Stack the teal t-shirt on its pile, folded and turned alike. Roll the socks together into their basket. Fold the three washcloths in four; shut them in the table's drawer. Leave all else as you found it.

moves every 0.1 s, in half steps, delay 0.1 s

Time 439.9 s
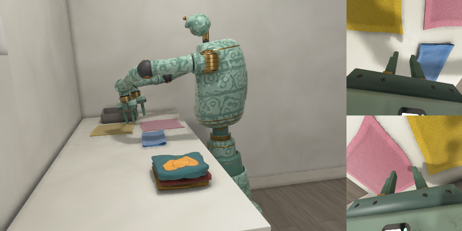C513 R438604730514599497404515525040e485547779 L430604677513599497599487492030e465524625

R501500514500492502500 L520502500496466504503
R503500516500492502500 L522502500496464506500
R503500516500492502500 L522504502496464504500
R501500516500492500500 L522502502494464504500
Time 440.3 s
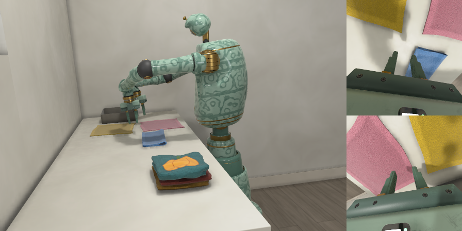C513 R438604733513599498403513520040e486548781 L435605677510599497598491516033e465524622

R499500516500492500500 L522502500494462504500
R501500516500490502500 L522502500494462506500
R501500516500490502500 L524504500496464506500
R501500516500492502500 L524504500496464504500
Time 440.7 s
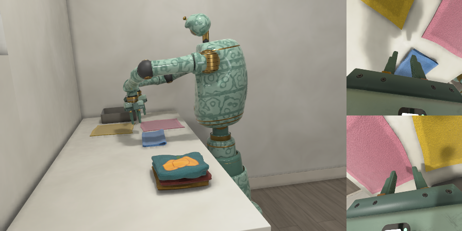C513 R438604737512599499402512513040e487548783 L439605677507600496590496543033e466524619

R501500516498492502500 L522504500494462504503
R501500516498492502500 L522502500494464504500
R501500516500492500500 L524502502496464506500
R501500516500492500500 L524502500496464506500
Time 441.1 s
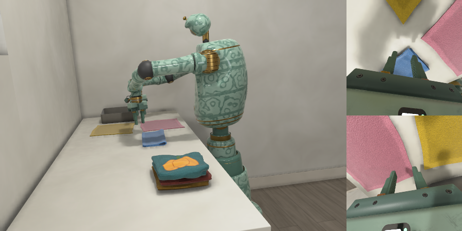C513 R438604740511599499401511507040e489548786 L444606677505600494576500565036e466524618

R501500516500492502500 L522502500494462504500
R501500516500492502500 L522502500494462504500
R501500516500490502500 L524502502494464504500
R499500516500492502500 L524502500496464504500
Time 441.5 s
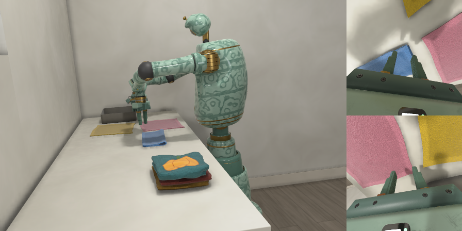C513 R438605744510600500400510501040e490549788 L448607678503600492555506584036e466525617

R499500516500492502500 L522502500496464506503
R501500516500492500500 L522504500494464506500
R501500516500492500500 L524504500494464504500
R501500518500492502500 L524502500496462504500
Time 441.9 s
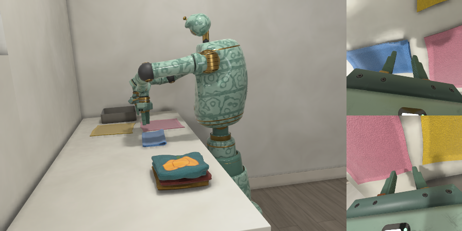C513 R438605747509600500401509495040e491549790 L453608678501599489530511595039e466527617

R501500516500490502500 L524502500496462504500
R501500516500490502500 L524502500494464504500
R501500516500492502500 L522502500494466504500
R501500512500494500500 L518502501496472504500
